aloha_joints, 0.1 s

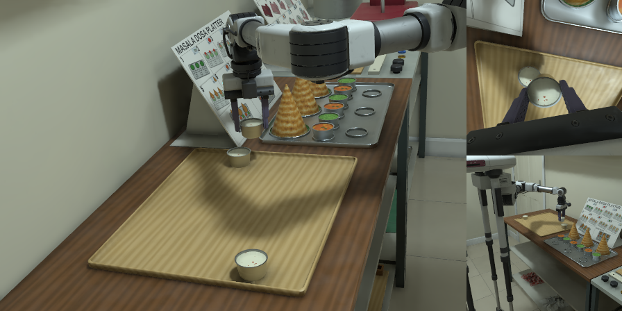R joints -54 93 94 111 89 85 10, 706 -12 105, 1 0 -100, -93 -38 -1, 54. Torso joints 643. Base. Camera 267 1252 631, 33 -85 -41, -94 -32 -10
[-0.939, 1.619, 1.642, 1.942, 1.559, 1.487, 0.180, 0.49, 0.643, 0.000, 0.000, 0.000]

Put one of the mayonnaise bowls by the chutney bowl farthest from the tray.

[-0.875, 1.633, 1.624, 2.035, 1.544, 1.489, 0.023, 0.47, 0.643, 0.000, 0.000, 0.000]
